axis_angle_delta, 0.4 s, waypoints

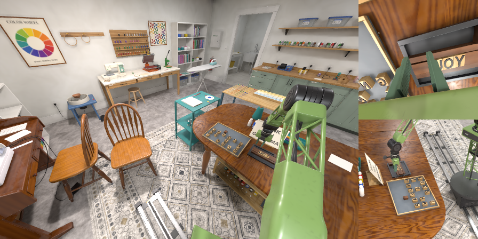R 977 -160 54, 0 0 -100, -39 -92 0, 32. Base. Camera 21 228 878, 75 31 -59, 38 -93 0

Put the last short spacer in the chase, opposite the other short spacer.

position: 3.6 9.0 0.0; rotation: 0.66 -0.70 0.28 0.2
base: 0.0 0.0 0.0
